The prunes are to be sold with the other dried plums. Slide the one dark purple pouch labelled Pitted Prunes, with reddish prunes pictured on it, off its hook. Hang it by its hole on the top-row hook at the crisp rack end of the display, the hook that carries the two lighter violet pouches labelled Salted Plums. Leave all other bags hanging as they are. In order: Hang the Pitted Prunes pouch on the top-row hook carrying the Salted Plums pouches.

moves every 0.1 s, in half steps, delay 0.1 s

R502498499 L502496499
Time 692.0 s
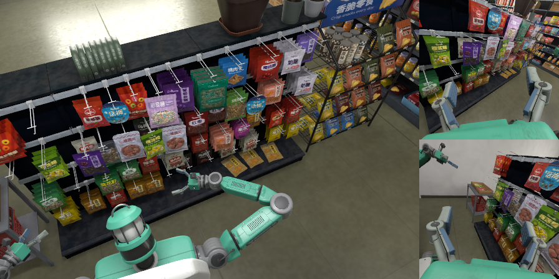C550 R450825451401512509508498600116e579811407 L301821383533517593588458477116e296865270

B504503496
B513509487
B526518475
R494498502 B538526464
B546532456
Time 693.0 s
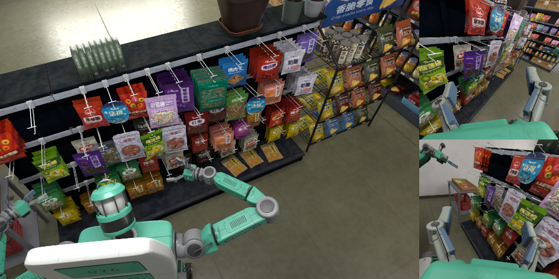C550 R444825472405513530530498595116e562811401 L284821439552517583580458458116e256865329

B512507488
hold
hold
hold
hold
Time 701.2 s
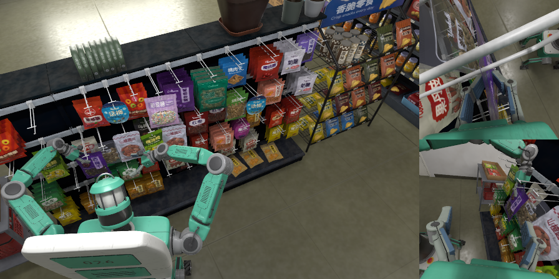C550 R389828478410542489488500599116e509781443 L308863514553584513524500403014e262810424

hold
hold
hold
hold
hold
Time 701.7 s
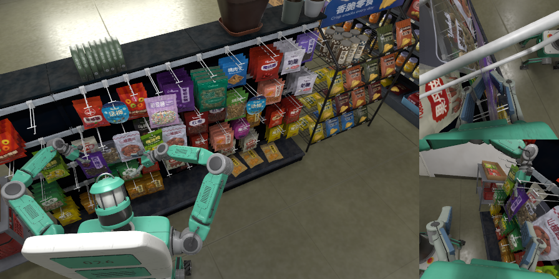C550 R389828478410542489488500599116e509781443 L309863515553584513524500403002e262810424

hold
hold
hold
hold
hold
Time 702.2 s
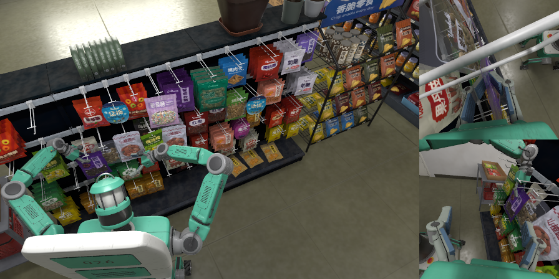C550 R389828478410542489488500599116e509781443 L309863514553584513524500403003e262810424

hold
R504496499 L506496488
R509496499 L511496480
R514494500 L514496471
R518494502 L515496465
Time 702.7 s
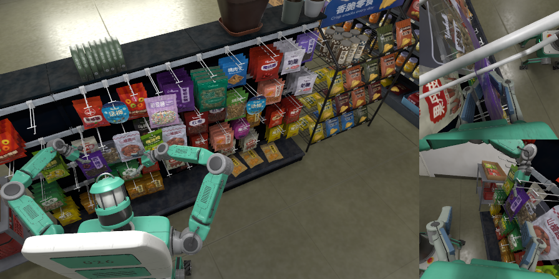C550 R390828478410542489488500599116e510781443 L310863512553584513524500403002e261810422

R522492504 L515492462
R525492504 L517488461
R528492505 L515484462
R528492505 L515480465
R526492506 L514474471
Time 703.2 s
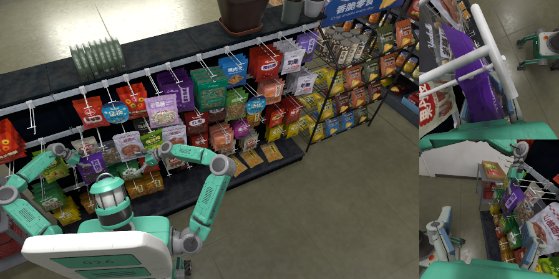C550 R395827480410542489488500599116e514781441 L313861503553584514524500403002e257808415

R525492504 L514474475
R525492504 L513472476
R525490504 L512472475
R527492503 L515472465
R528492505499500498500 L522476455
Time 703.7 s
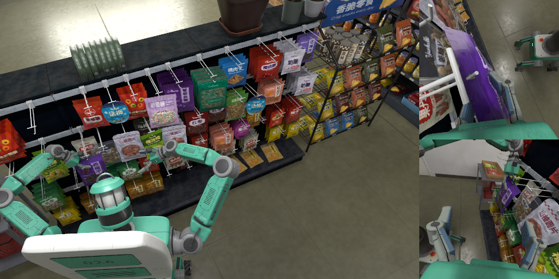C550 R401825482410542489488500599116e518781438 L316855497553584513524500403002e254806411

R528492505 L527480444
R525490504 L532484441
R525492504 L545482442500498500500
R525492504 L564476448500494500500
R528494505 L588468465500488500500
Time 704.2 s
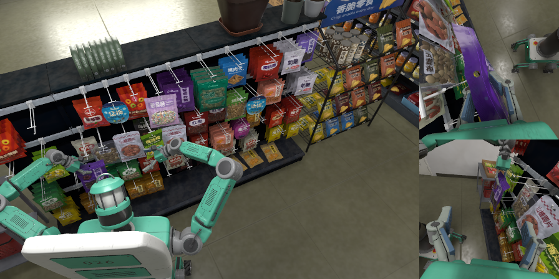C550 R407824483410542489488500599116e520781437 L323852485553584514525500403002e251806404

R528492505 L605460482499482498500
R528492505 L613458494500480497500
R526492506 L616458494500480497500
R525492504 L613458494500480497500
R525492504e510510500 L611458495502480496500
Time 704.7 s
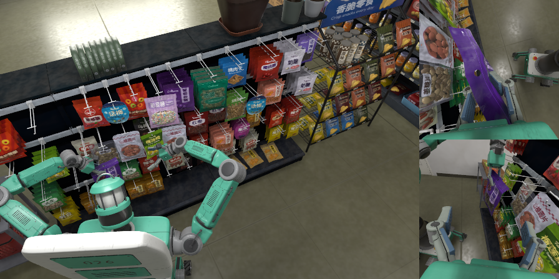C550 R414822485410542489488500599116e524782434 L351843480550583522540500409002e263790412

R524492503500498500500 L605460497503482498500
R521494502 L594464495503484498500
R516494501 L568472496502488499500
R510494500 L541482496500492497500
L518488497
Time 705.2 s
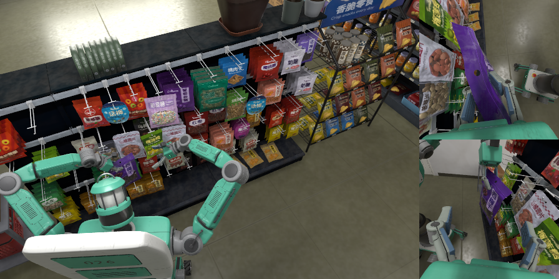C550 R419821487410542488487501599116e526783433 L374835480547583530553501415003e278776418

hold
hold
L498498497500500500500
hold
hold
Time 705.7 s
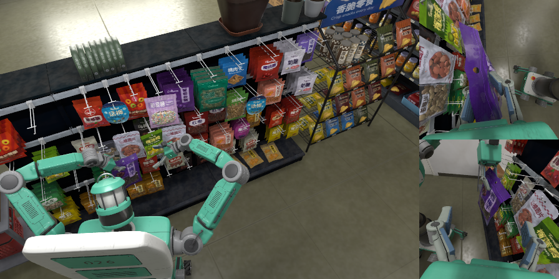C550 R419821487410542488487500599116e526783433 L375834480548582531554500416002e279776418

L499496498
R496498498 L497496500
R495498496
hold
hold
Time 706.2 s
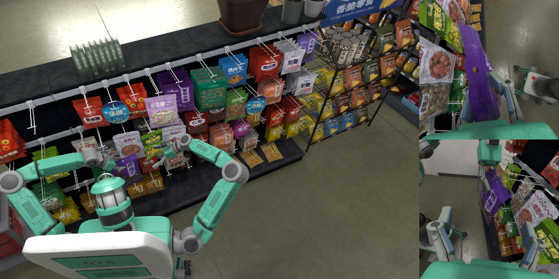C550 R419821487410542488487500599116e526783433 L375834480548582531554500416002e279776418

R500496497
hold
hold
L498498497
hold
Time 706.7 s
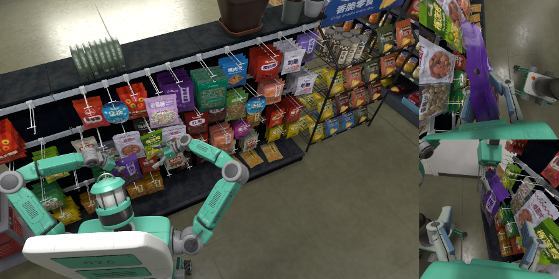C550 R419821487410542488487500599116e526783433 L375834480548582531554500416002e279776418

hold
hold
hold
hold
hold
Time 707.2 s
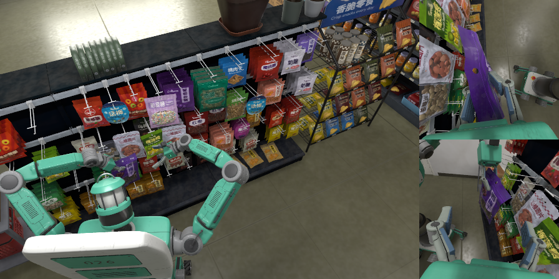C550 R419821487410542488487500599116e526783433 L375834480548582531554500416003e278776418

hold
hold
hold
hold
hold
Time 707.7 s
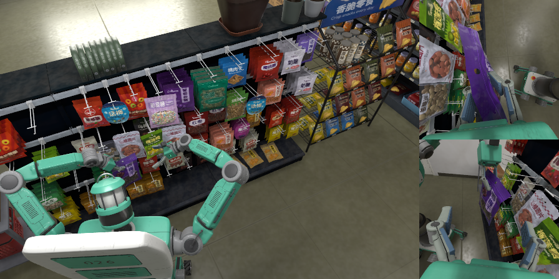C550 R419821487410542488487500599116e526783433 L375834480548582531554500416002e278776418

hold
hold
hold
R499494498 L500494497
R499488498e498492504 L500486497e504490502
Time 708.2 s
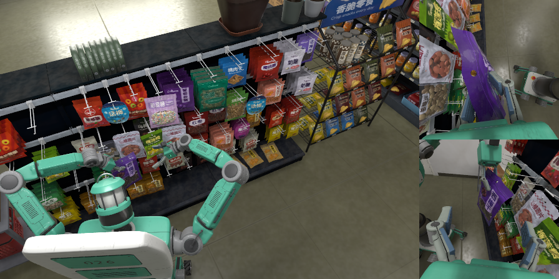C550 R419821487410542488487500599116e526783433 L375834480548582531554500416002e278776418

R500476497e498482504 L499476498e504478502
R499466496e498470504 L499464498e502468503
R499456496e498462504 L499456498e501462504
R499448498e497454502 L499448498e502456503
R499440498e496450501 L500440497e501456502
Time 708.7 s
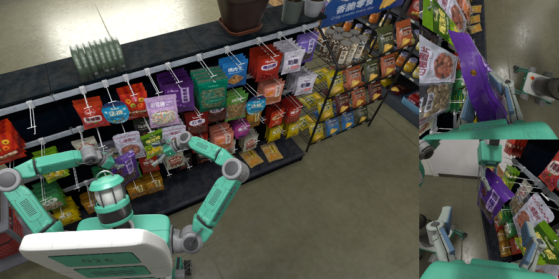C550 R419814487410542488487500599116e526774433 L375827480548582531554500416002e279767418

R500446497e497454502 L499444496e501458502
R500452497e498458504 L499450496e501460504
R500456497e498460504 L499454498e501460504
R499454498e498460504 L499454498e501460504
R498452497e498458504 L500452497e502458503
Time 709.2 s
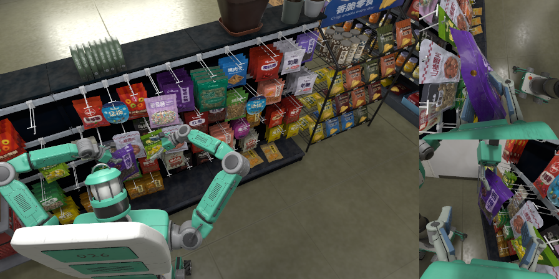C550 R419801487410542488487500599116e526762433 L375814480548582531554500416002e279756418

R499454496e498458504 L499452496e501458504
R499454496e498456504 L500452497e502458506
R500452497e498456504 L500452497e501458504
R499454498e496458505 L500454497e503458505
R500454497e496460505 L499454498e502460503
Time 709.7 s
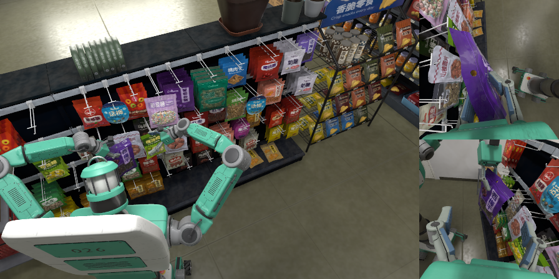C550 R419790487410542488487500599116e526751433 L375803480548582531554500416002e279744418

R500456497e498460504 L499454498e501460504
R500452497e498458504 L500450497e501460504
R499454498e496458505 L499452496e501460504
R498456497e496460505 L499456496e501460504
R499454496e498460504 L498454497e501460504
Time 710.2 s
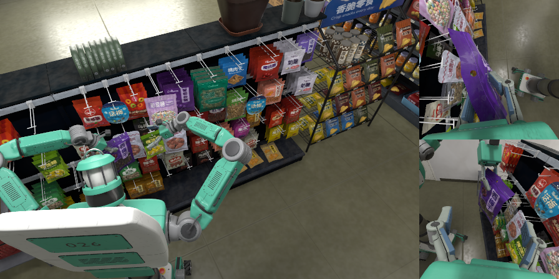C550 R419779487410542488487500599116e525740433 L375792480548582531554500416002e279733418

R499454496e498460504 L499454498e502460506
R500452497e498458504 L500452497e502460506
R500456497e496460505 L500456497e502458506
R500462497e497462507 L499462496e502458506
R500474497e499472508 L499472496e502468506
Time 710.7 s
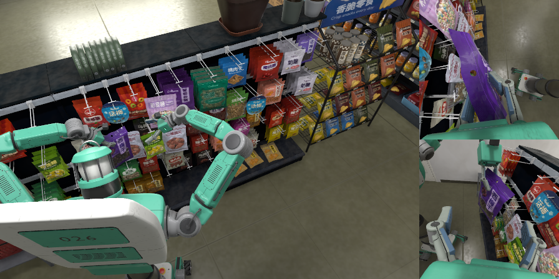C550 R419769487410542488487500599116e526731433 L375782480548582531554500416002e279724418

R499486498 L500484497e502484506
R499494498 L499494498e502500506
Le501504504
hold
hold
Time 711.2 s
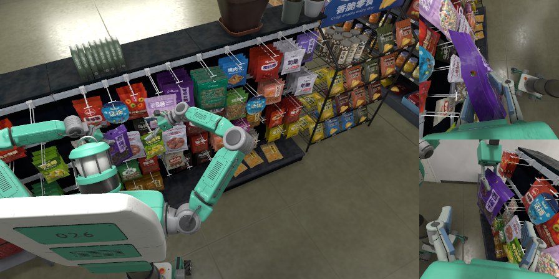C550 R419766487410542488487501599116e526727433 L375779480548582531554500416002e279720418

hold
hold
hold
hold
B501497500
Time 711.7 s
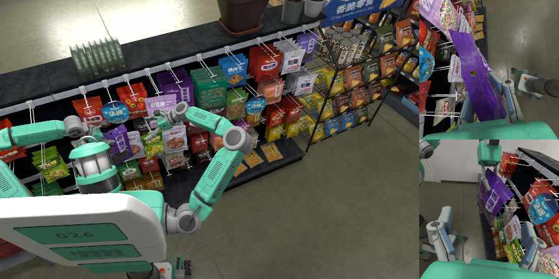C550 R419766487410542488487500599116e526727433 L375779480548582531554500416002e279720418

R499496496 B503493500
B505489500
B506486500
B508483500
B509480500
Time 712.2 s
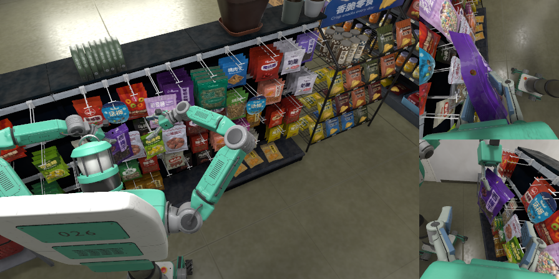C550 R422765489410543488487501599116e532727436 L379779483548582531554500416002e285720421

B511477500
B512474500
B513471500
B514468500
B516465500
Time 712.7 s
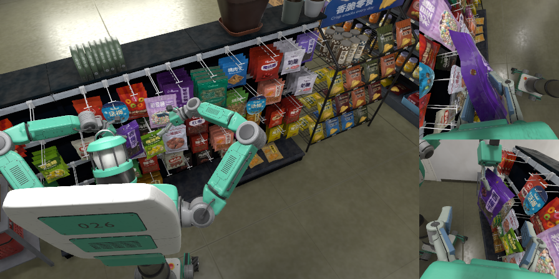C550 R434765495410542488487500599116e542727441 L390779488548582531554500416002e295720426

B517462500
B518459499
B520456499
B521453500
B522450500
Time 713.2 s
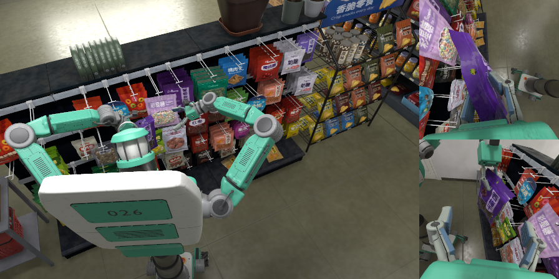C550 R456765506410542488487500599116e566727453 L412779499548582531554500416002e319720439

B523448500
B525446500
B525444500
B526442499
B527440499
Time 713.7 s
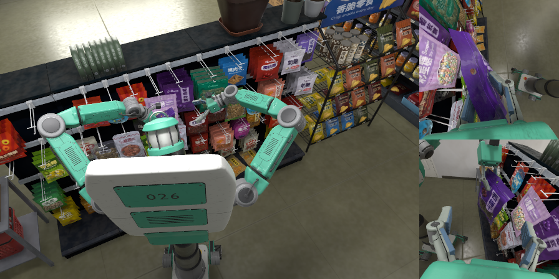C550 R483766519410542488487501599116e593727467 L439779513548582531554500416002e346720452

B528438500
B529436500
B530434500
B530433499
B531431500
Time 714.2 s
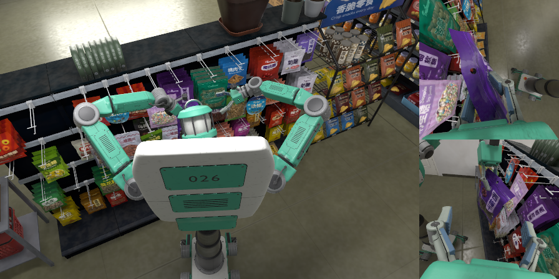C550 R514765535410542488487500599116e626727483 L471779529548582531553500415002e379720469

B531431500
B532429500
B532428499
B533427499
B533427499
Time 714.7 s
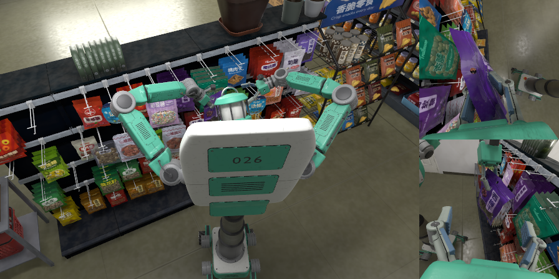C550 R550765553410542488487500599116e661727501 L507779547548582530553500415002e414720487

B533426500
B533426500
B534425500
B534425500
B533425500
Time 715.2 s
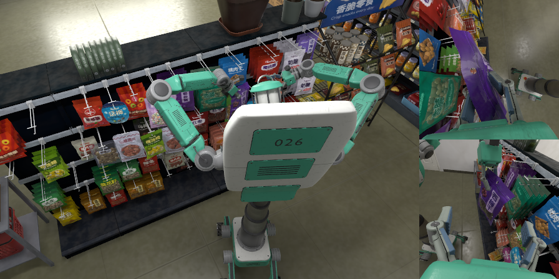C550 R588765572410542488487500599116e699727520 L544779566548582530553500415002e451720506

B533426499
B533427499
B533427499
B533427500
B533428500
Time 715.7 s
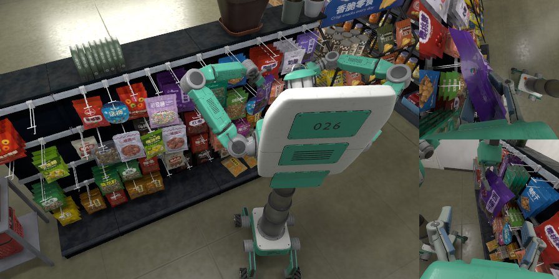C550 R625765590410542488488500599116e736727538 L581779584548582530553500415002e489720524

B532429500
B531430499
B531431499
B530433500
B530434500
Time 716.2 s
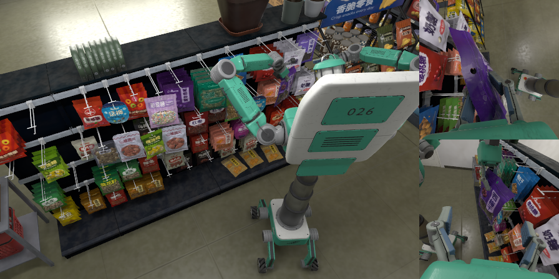C550 R661765608410542489488500599116e771727555 L617779602548582530553500415002e524720542

B528437500
B528439500
B527440500
B526442499
B525444499
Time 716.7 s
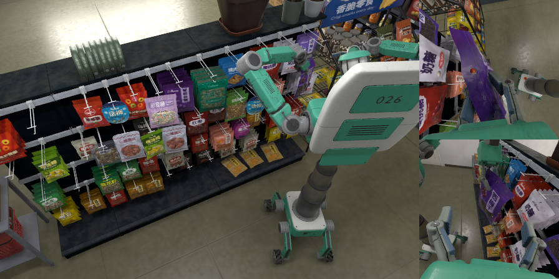C550 R692765624410542489488500599116e802727570 L649779618548582530553500415002e555720558

B524446500
B523448500
B522451500
B521454500
B520456500
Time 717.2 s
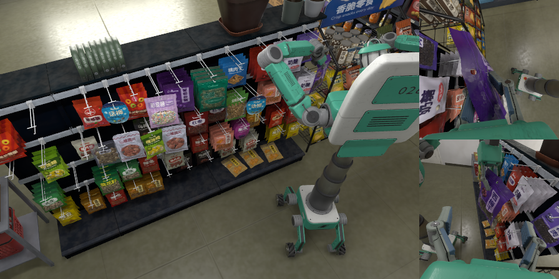C550 R719765637410542489488500599116e827727583 L675779631548582530553500415002e580720570

R495496496502500499500 B518459499
B517462499
B516465500
B515467500
B513471500
